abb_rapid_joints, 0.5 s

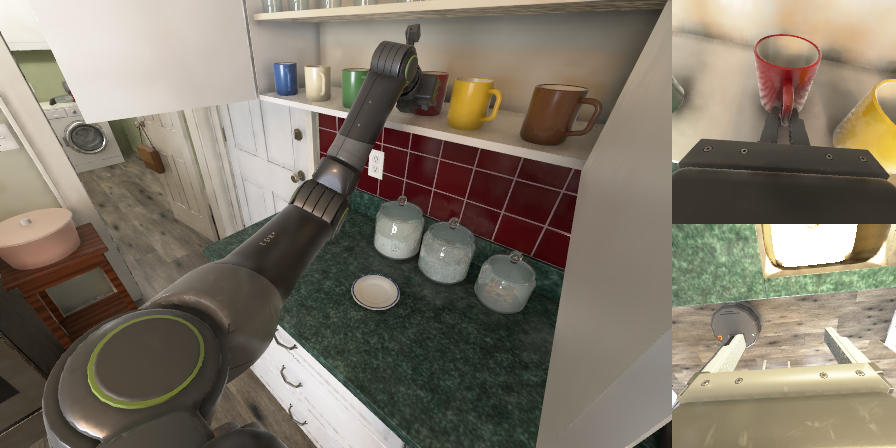R joints 8 102 95 102 -97 7, 398 -564 351, 0 0 -100, 0 -100 0, 110. L joints 73 37 66 21 -79 9, 795 408 538, 88 15 -45, 17 -99 0, 13. Torso joints 861. Camera 122 59 678, 61 57 -55, 68 -73 0
T_ROB_R: MoveAbsJ [8.4,101.7,94.8,102.5,-97.1,6.8], vmax, fine, tool0;
T_ROB_R: g_MoveTo 110.0;
T_ROB_L: MoveAbsJ [72.8,36.9,66.5,20.7,-78.8,8.8], vmax, fine, tool0;
T_ROB_L: g_MoveTo 12.7;
Set_torso [861.1];

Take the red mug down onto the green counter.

T_ROB_R: MoveAbsJ [8.2,101.8,94.7,102.6,-96.9,6.7], vmax, fine, tool0;
T_ROB_L: MoveAbsJ [73.3,36.8,66.3,20.6,-79.1,8.6], vmax, fine, tool0;
T_ROB_L: g_MoveTo 0.0;
